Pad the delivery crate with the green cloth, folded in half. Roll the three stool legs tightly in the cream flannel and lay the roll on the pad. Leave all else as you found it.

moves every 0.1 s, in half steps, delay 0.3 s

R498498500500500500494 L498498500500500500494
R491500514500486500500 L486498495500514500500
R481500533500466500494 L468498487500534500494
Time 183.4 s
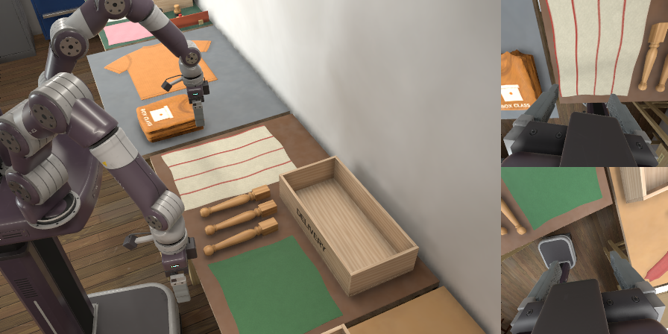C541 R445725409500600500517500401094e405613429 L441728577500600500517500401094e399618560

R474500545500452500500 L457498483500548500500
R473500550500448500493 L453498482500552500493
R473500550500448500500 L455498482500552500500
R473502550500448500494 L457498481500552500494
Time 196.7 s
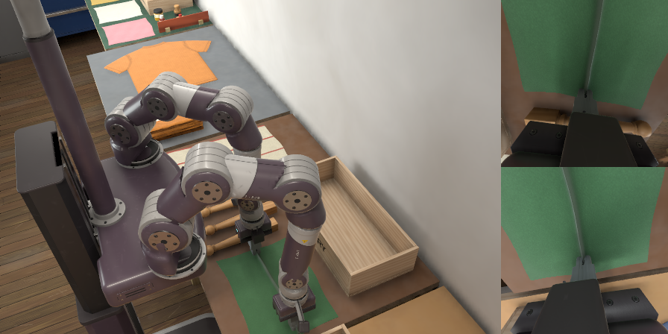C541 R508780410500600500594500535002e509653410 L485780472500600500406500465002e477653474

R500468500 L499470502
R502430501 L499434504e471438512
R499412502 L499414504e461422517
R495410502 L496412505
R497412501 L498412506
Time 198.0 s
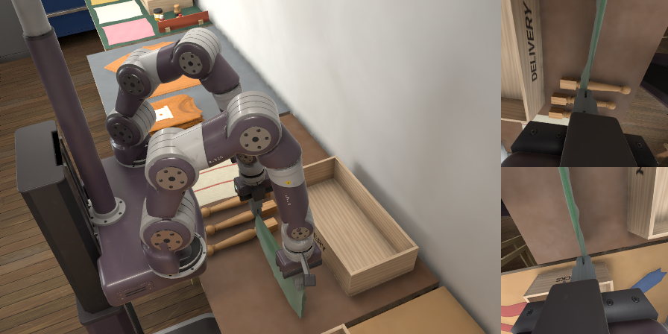C541 R513741419502600500593498536002e489618416 L489741482503600500407502464002e460620487

R534464576503498493500 L530464575505498493500
R541470570505500493500 L535472568507500494500
R546478562506500491500 L544482563507500492500
R556490553506500490500 L554494554506498490500
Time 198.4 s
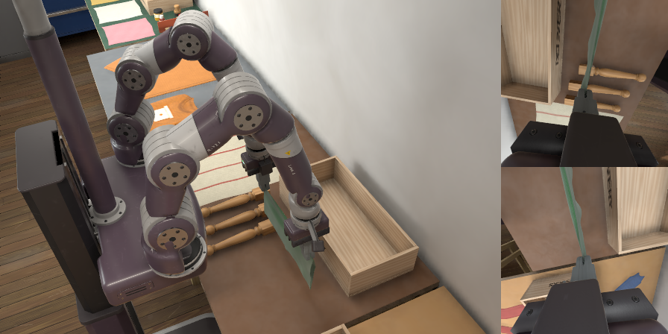C541 R520734435506600502593493537002e485614424 L496733498507600501407507463002e457615497

R564502545505500487500 L564502545505498487500
R571512537506500485500 L569512536508500486500
R572518531506500485500 L572520531508500486500
R567524527506500485500 L567528527506500485500
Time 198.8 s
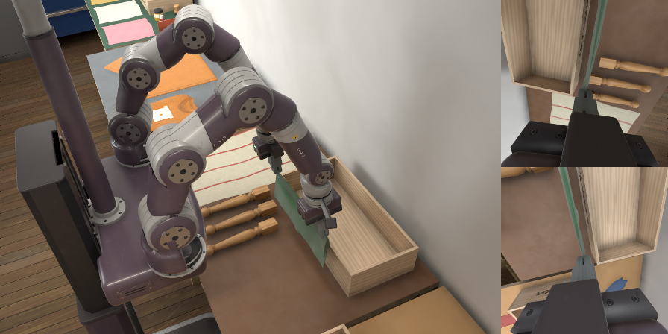C541 R532732447513599505592486537002e489617429 L507732510513599505408514463002e460617503

R559532524505500487500 L559534524505500487500
R550540520505500487500 L548542519504500489500
R543548517504500489500 L541548516504500489500
R538552513504500491500 L537552515504500489500
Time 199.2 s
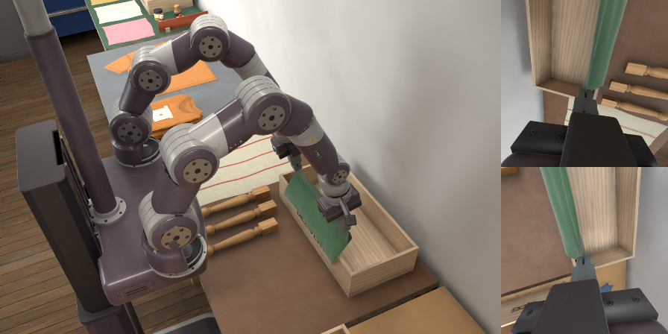C541 R547738454521597509590477537002e497625433 L522738516522597509410523464002e468626505

R536552512504500491500 L535554514504500491500
R533548513 L533552513503498493500
R533546513500500494500 L532548511
R532542511500500494500 L530544510501500496500
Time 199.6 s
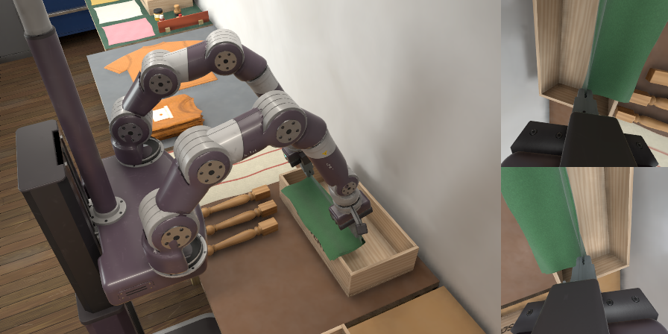C541 R556749457527596512589471536002e504636435 L531749520527596511411530465002e475637507

R530538510 L530540512
R528536511 L528536511
R528536511 L529536509
R527534509 L527536509
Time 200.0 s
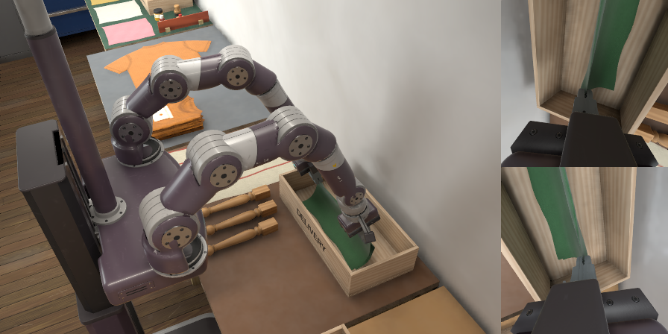C541 R563759460530595512588468536002e509647438 L538759523529595512412531465002e480648509

R525532508 L524534510
R522530509 L522530509
R522530509 L521530506
R521530506 L521530506
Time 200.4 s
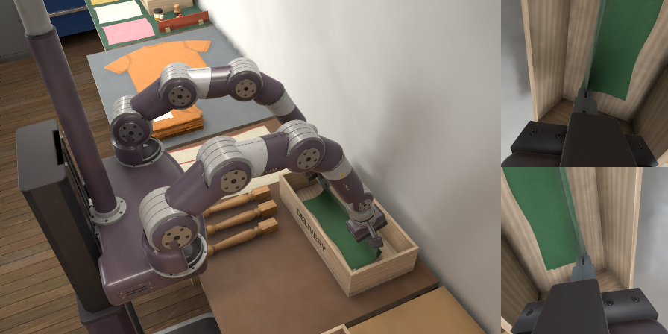C541 R569767462530595512588468536002e513656439 L544767525529595512412532465002e484657510

R519528506 L519530506
R511516504 L512518503
hold
L496500499501500498500
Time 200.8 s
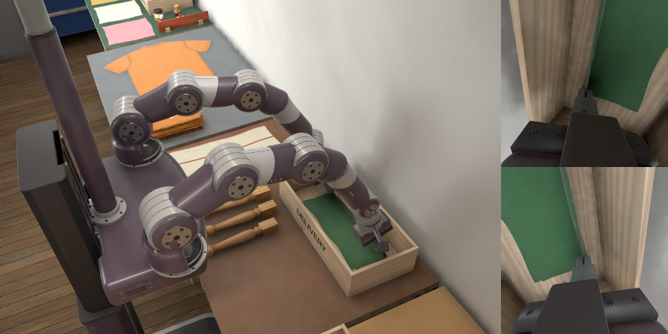C541 R574774464530595512588468536002e515666440 L549774527529595512412532465002e486667511

hold
hold
hold
hold
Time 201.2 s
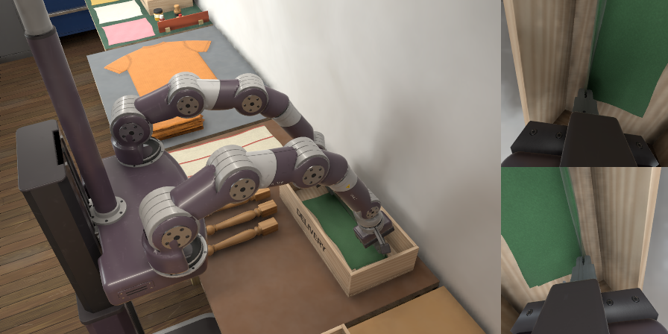C541 R574775465530595512587467536002e515667440 L549775527530595512412533465002e486668511

hold
R499496497
hold
hold
hold
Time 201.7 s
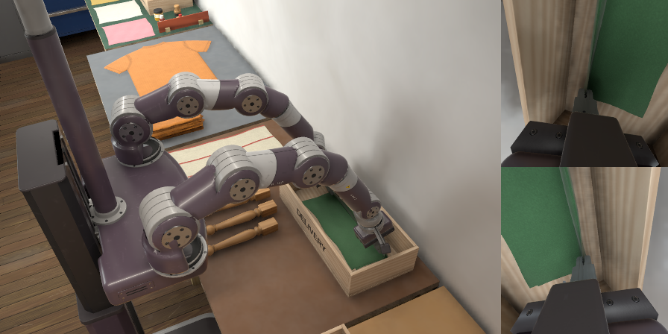C541 R574775465530595512588468536002e515666440 L549775527530595512412533465002e486668511

hold
R498498499500500500510 L498498499500500500510
R498498499500500500508 L498498499500500500508
hold
L498498499500500500497
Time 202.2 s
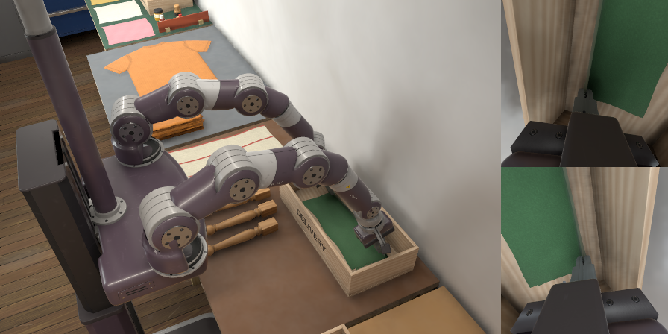C541 R574775464530595512588468536004e515666440 L549775527530595512412533465005e486668511

hold
L497498501501500498503
R499498502500500500508 L499498502501500498512
hold
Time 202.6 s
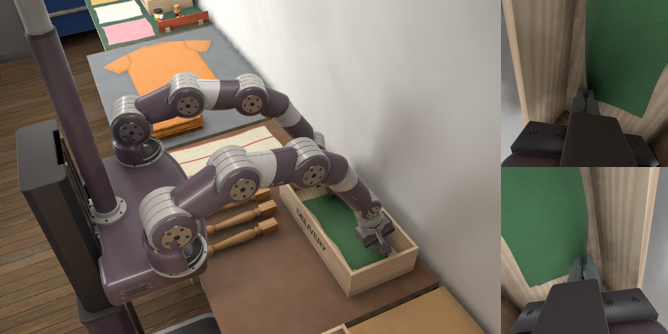C541 R574775464530595512588468536010e515666440 L549775527530595512412532464007e486668511

R504496501500500500504 L504496501
R511494504 L511494504
R515490506 L515490506
R513484505 L513486505
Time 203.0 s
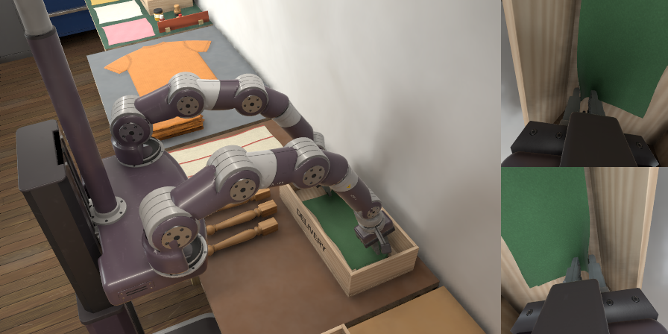C541 R575775465530595512588468536020e515667440 L549775527530594512412533465019e486668511

R506468502 L506470502500500500503
R492448499 L494452498499500502500
R479430494499500504505 L481430493499500504503
R468416487496500509500 L466416488496500509500
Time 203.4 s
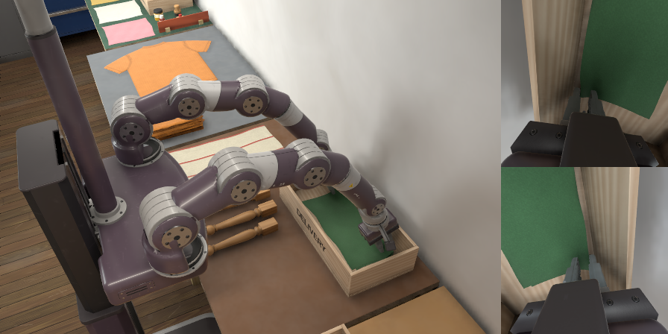C541 R578772466530595512588468536020e516666440 L553773528530594512412533465020e487667512

R458412481495504513505 L453412488495500513504
R450418474496510516500 L443418492494500515500
R441434465499522514503 L427434505494500515500
R434454454499534513500 L408454521495500513500
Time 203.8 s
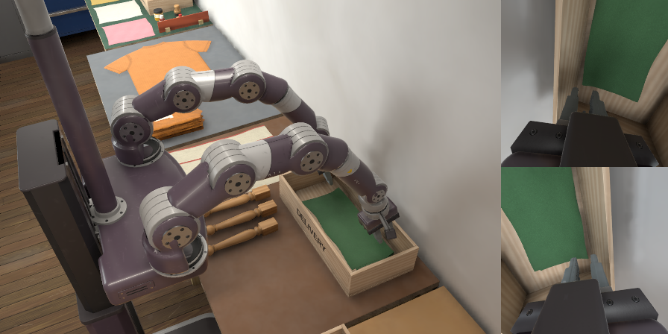C541 R573757464526596511589471536030e512649439 L548757527526596511411529464029e483650511

R429470446500546511500 L393472535496500511503
R425482440502554512500 L384482542496500509500
R422488437504558512504 L378488546496500509500
R421490434503560510500 L377490548498500510500
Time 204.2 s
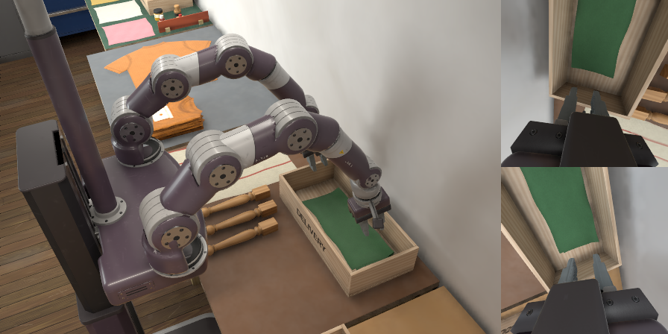C541 R561745456519598506596480518033e505635434 L531745529518598507409519463032e474635515

R421492434503560510500 L377490548498500510500
R423492435503560510500 L376490545496500509500
R423490435503560510505 L378490546496500509503
R422490437503560510500 L377490548498500510500
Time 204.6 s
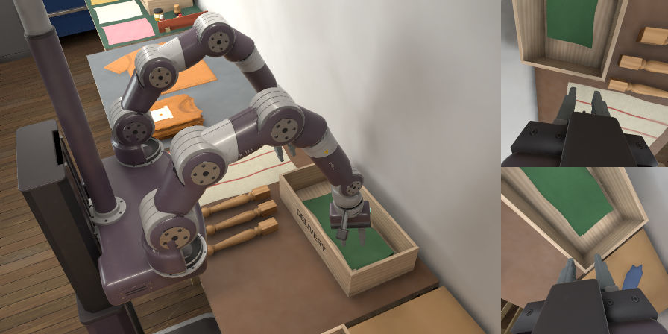C541 R545742442514599501596486475037e498626428 L506742539513599505408514463032e463625522

R422490437503560510500 L377490548498500510500
R420490436504560510500 L376490545498500510500
R420490436504560510504 L376490545498500510500
R423490435503560510500 L378490546498500510500
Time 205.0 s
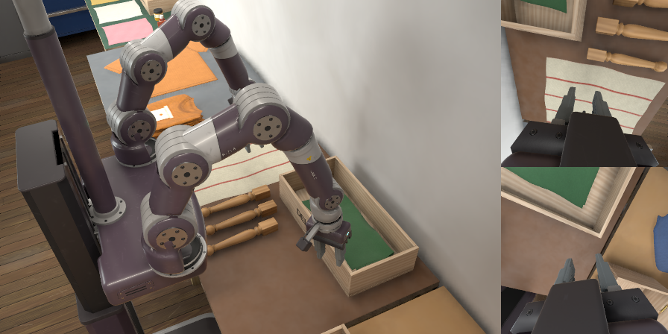C541 R529740429508600499576493436042e492619421 L480740549507600502407508463035e450619530

R438492450501546509500 L404494535498500510500
R468496477500522506500 L450496517
R492500493
L500500500
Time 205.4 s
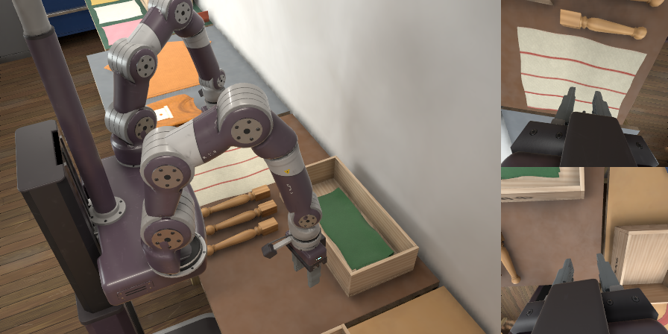C541 R513738415502600500543499410046e485615413 L455738558502600500407502463035e437616537

hold
hold
hold
R494498498 L494498498
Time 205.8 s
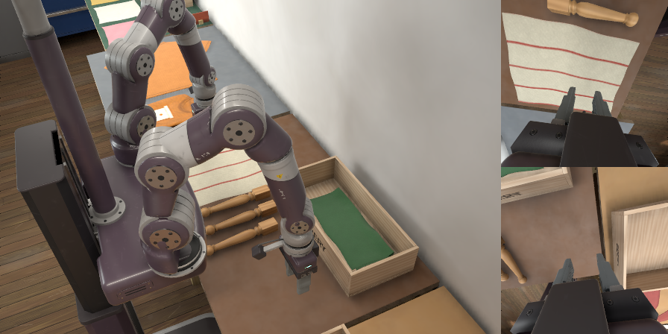C541 R511738414500600500538500407046e485615412 L452738560500600500407500463035e437616537

hold
L498498499
hold
L498498499
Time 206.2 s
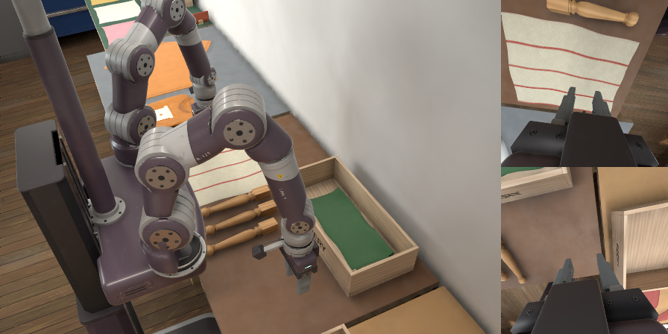C541 R510737413500600500538500407046e485615412 L451738559500600500407500463035e437616537

B500501500
B498507500
B495520500
B493534500
B490545500
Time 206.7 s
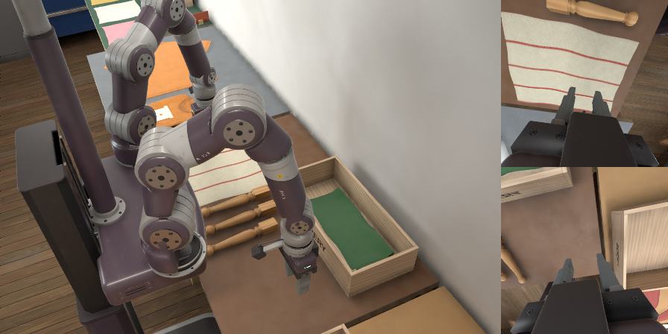C541 R510738414500600500538500407046e484615413 L451738560500600500407500463035e436616538

B488553500
R497498503 B487558501
B487558501
B487554500
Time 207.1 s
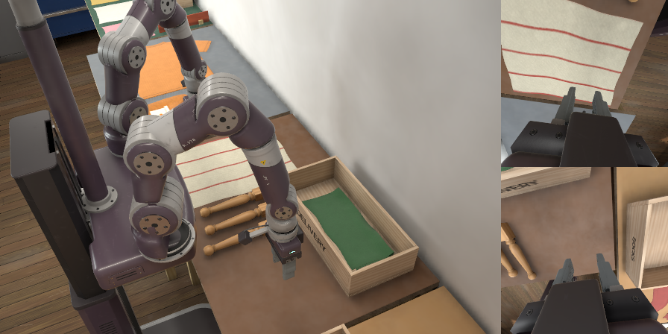C541 R499737430500600500538500407046e474615429 L440738576500600500407500463035e425616554

B489547500
B492536500
B495523500
hold
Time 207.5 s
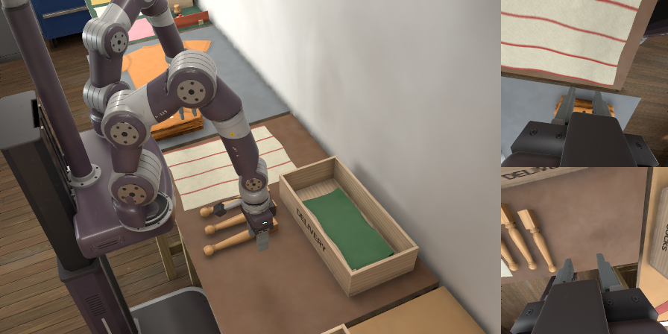C541 R485737450500600500538500408046e460615448 L426738596500600500407500463035e412616573

hold
hold
hold
hold
